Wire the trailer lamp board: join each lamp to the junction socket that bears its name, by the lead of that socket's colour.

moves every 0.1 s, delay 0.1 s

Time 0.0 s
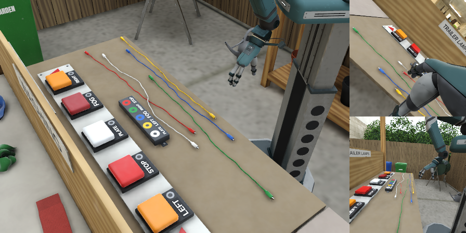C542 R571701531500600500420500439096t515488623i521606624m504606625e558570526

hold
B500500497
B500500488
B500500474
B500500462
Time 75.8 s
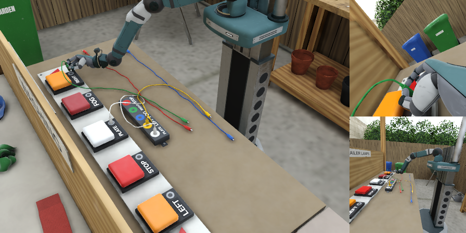C542 R368735600423518439438505579001t518533607i519554610m507545562e479656611

R501504500
R500504500
R500504500
R500504500
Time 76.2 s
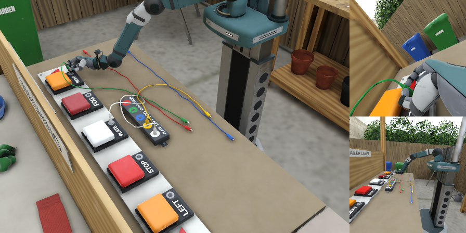C542 R369737600423518439438505579001t518533607i519554610m507545562e479658611

R500503500
R501502501
hold
R502501501t501512493i503484489m500500501
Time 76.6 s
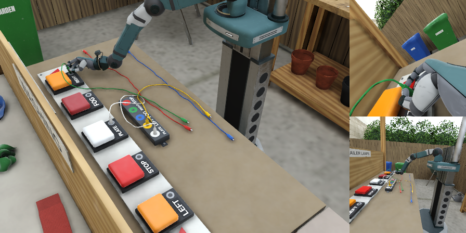C542 R369738600423518439438505579001t518533607i519554610m507545562e479659611

R503501502t501514491i503482487
Rt502517489i504481485
R503502502t502519488i505479483
R503504501t502521486i505477481
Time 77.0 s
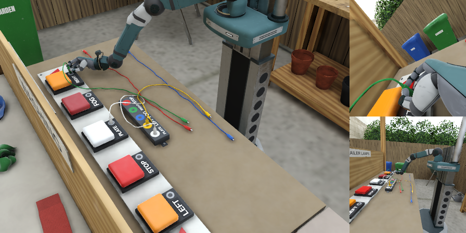C542 R369738601423518439438504579001t518533607i519554610m507545562e479659611

R503506501500500499500t503523485i506476479
R503508500
R503509500
R503511500
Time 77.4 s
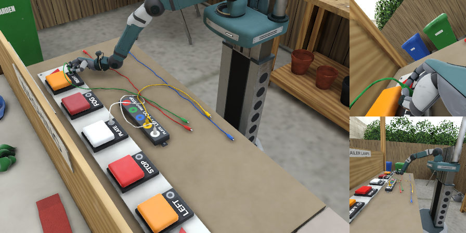C542 R370739601423518439439504579001t519534607i519554610m507545562e479660611

R503512500
R502512500
R503514500
R503514499
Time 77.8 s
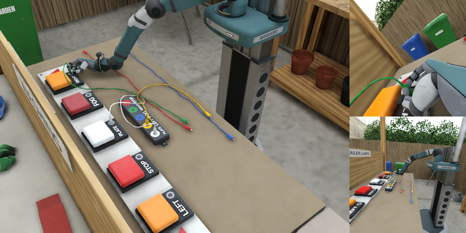C542 R370740601423517439439504579001t520534607i519554610m507545562e480662611

hold
hold
R502505500
R502498500
R501496500
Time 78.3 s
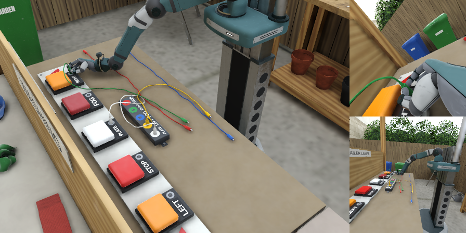C542 R370740601423518439438504579001t520534607i519554610m507545563e480662611

R501497500
R502502500
R502505501
R502506500
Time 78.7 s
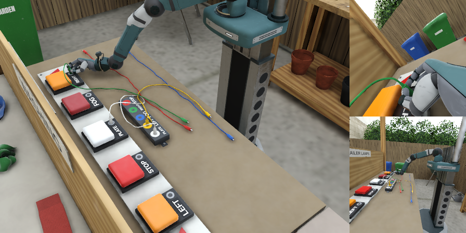C542 R370740601423518439439505579001t519534607i519554610m507545563e480661611

hold
hold
R502505500t501512493i503486491
R502504500t499500500i500499500
R502503500t500498500i500502500
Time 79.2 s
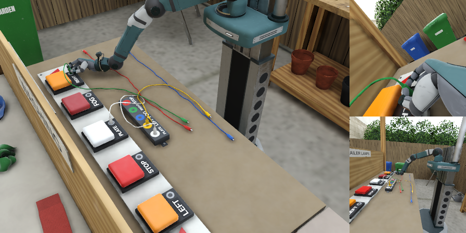C542 R370740601423518439439504579001t519534607i519554610m507545563e480662611

Rt500495500i500504500
R500502500t499490499i499513498m500500502
R501501501t498487499i498517497m500498507
R507498506500501500500t498494499i498512497m500499507
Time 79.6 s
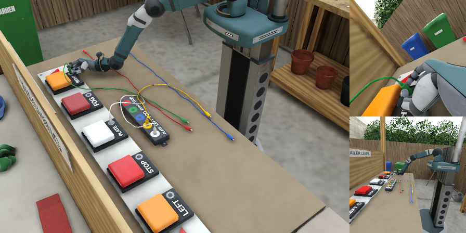C542 R370741601423518439439505579009t519529607i518560610m507545563e480661611

R515496512500502500500t499500500i499504499m499499511
R524492518499503500500i500499500m499500509
R532489524500504500500i500498500m500500504
R540486530501505500500
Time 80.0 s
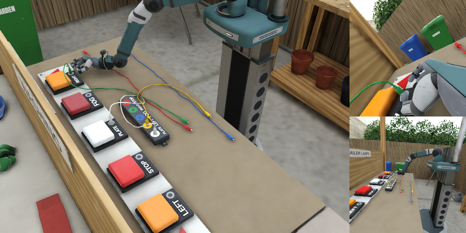C542 R376739606422519441441505580019t517523606i517571608m506543574e478654613

R546483532502506499500
R548474523504504495500
R548467510506501492500
R547466490507497492500
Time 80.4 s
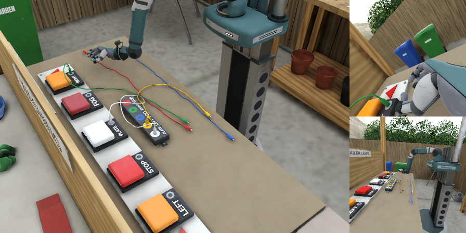C542 R395731619418523447447504584018t517524607i517570608m506544575e478636620

R546470473507494493500
R545474463506492494500
R544477458506490494500
R543480454506489494500
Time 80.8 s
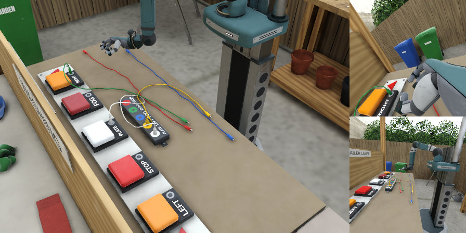C542 R415719611425537445442502581018t517524607i517570608m506544575e482614617

R543484452506487494500
R541488450507486494500
R540491448507485494500
R539494446507484495500
